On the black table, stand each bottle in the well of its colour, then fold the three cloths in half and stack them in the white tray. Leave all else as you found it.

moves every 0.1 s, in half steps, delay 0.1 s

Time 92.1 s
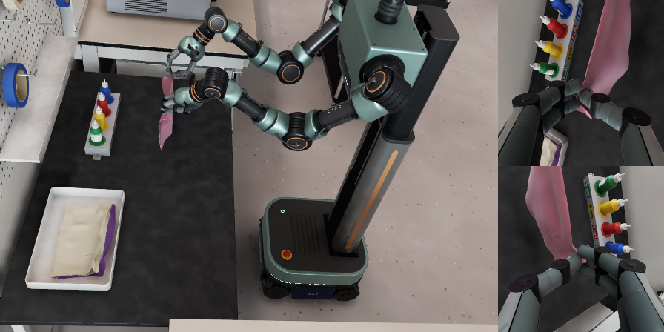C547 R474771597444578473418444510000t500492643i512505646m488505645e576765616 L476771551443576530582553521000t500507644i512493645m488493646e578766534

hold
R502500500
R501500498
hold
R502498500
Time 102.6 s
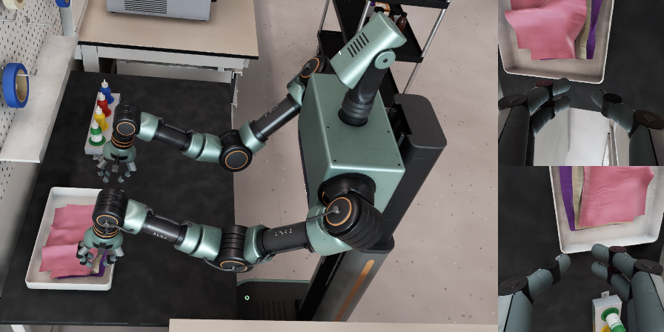C547 R442790493481598498402480497024t500479646i512520647m488520647e528761503 L444790423480598502598520504024t500521646i512480646m488480647e530761419

hold
hold
R502500500
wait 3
R484504494497498507500t500505500i500494500m500495500 L483504508499500506500t500494500i500504500m500505500
R463510484497498515500 L462510515501500514500
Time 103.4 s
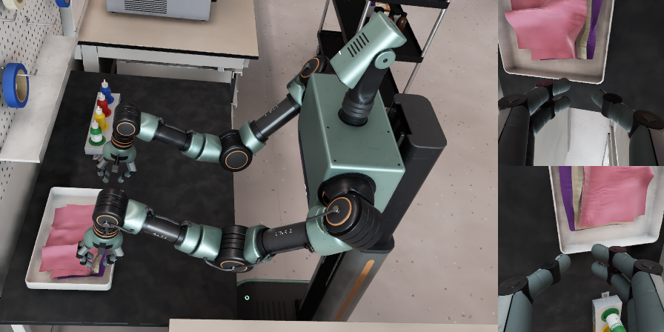C547 R442791493480598497402480497024t500479646i512520647m488520647e528761503 L444791423480598502598520504024t500521646i512480646m488480647e530761419

R443516477495498522500t500505500m500495500 L442514522503502522500i500504500m500505500
R429518472494498526500t500504499i500497499m500497499 L426518526505504528500t500498499i500501500m500501499
R421520470495498530500t500501500m500499500 L419520530504502532500t500495498i500503499m500504499
R418522468493498532500 L419522532504502532500t500499500i500502500m500501500
R420522468493498532500 L419522532505502532500t500501501
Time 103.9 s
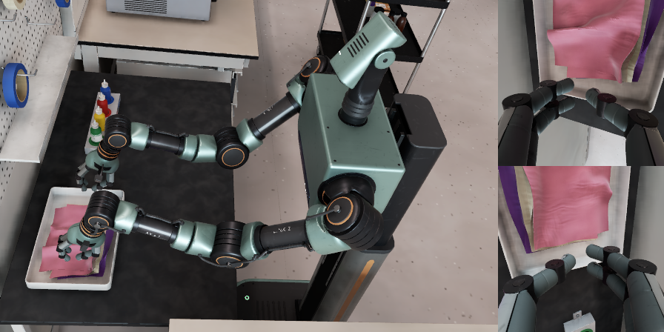C547 R423796486460591493409460496012t500485645i512514646m488514647e525758502 L425796430459591505591541503011t500513645i512485646m488487646e528758420

R425530471493498530500 L423530529505502530500t500502501
R450550479494498520500 L447550519503502522500
R475568490496498511500 L475568508
R495560497 L494560501501500506500
R502536500 L502538500
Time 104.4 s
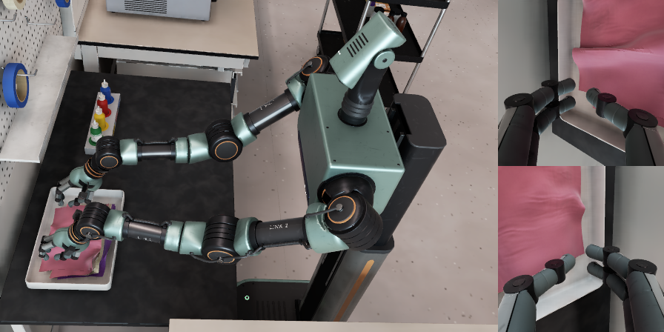C547 R409809480445583488417444497012t500485645i512514646m488514647e520752503 L410808435444583508583555503012t500515646i512486646m488486646e522752419

R504524501 L506526501
R504518501 L504518499
R504510501 L504508499
hold
hold
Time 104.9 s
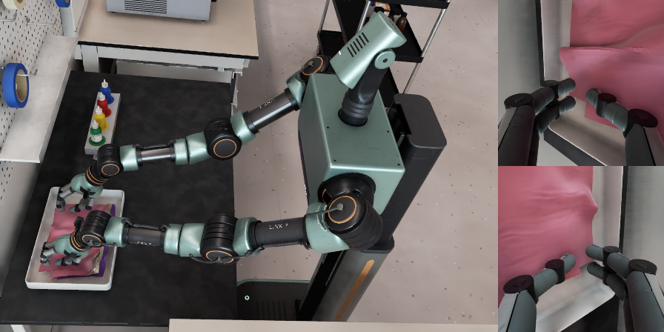C547 R409814480444582488417444497012t500485645i512514646m488514647e519751504 L410814435443582508582557503012t500515646i512486646m488486646e521751418

R504498501
hold
L502498500t500501500
hold
hold
hold
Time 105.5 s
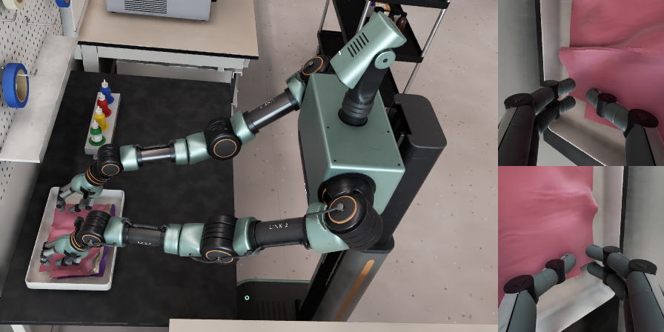C547 R409814480444582488417444497012t500485645i512514646m488514647e519751504 L410814435443582508582557503012t500515645i512486646m488486646e521750418

R504500501 L504500499
R504502501 L504502499
L504502499
R502500501t500498501
hold
Lt500502501
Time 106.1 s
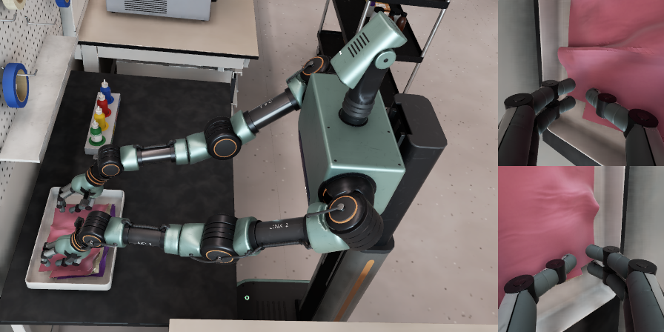C547 R409815480444582488417444497011t500486645i512514646m488514647e518751504 L410815435443582508582557503011t500514645i512486646m488486646e521750418

hold
R503500503t500497501 L503500495
R502500510 L503500487
R504500516 L503500479t500503501
R504500518 L504500474
R503490514 L506490480
R504472507t500496502 L506472490
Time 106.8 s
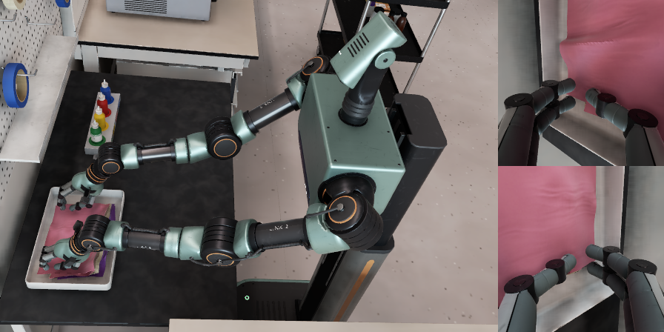C547 R409815483444582488417444497011t500486645i512514646m488514647e519752505 L410815432443582508582557504011t500514645i512486646m488486646e521751417

R509446504 L507446496500500498500t500503501
R517420504501500496500t500501500 L516418498499500496500t500500501
R537418510504502489500t500502499 L537416493497500488500t500499500
R561436516506502480500 L565438489497500478500t500498499
R579462522506502472500t500501499 L580460483495498472500
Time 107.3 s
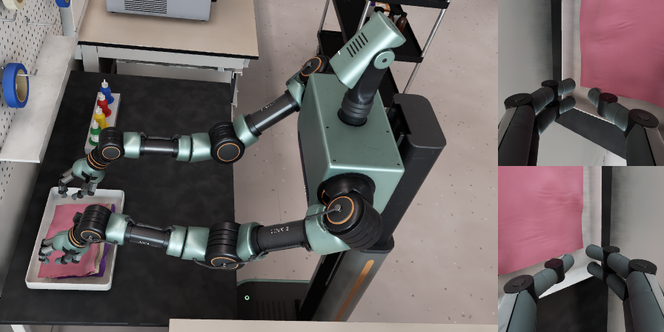C547 R413801485447584489415447497013t500484646i512514646m488514647e522756504 L414801429447584507585553503014t500517646i512486646m488486646e525756418

R582470524507502470500 L584472482495496470500
R582474524507502470500 L582476482495498470500
R584474523507502470500 L584474482496498468500
R573478520506502474500 L575476486497498472500
R555482514506502480500 L557482489497498478500
